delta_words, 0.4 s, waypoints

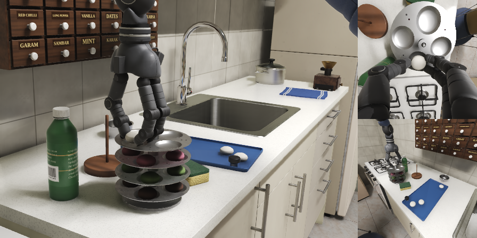R -81 237 798, 0 100 0, 79 0 -61, 30, tips 0 -26 176, 15 26 178, -15 27 178. Camera 1307, 1 25 97, 100 -4 0

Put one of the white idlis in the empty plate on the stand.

R down 2 cw 1 close 14t500506498i500496499m500494498
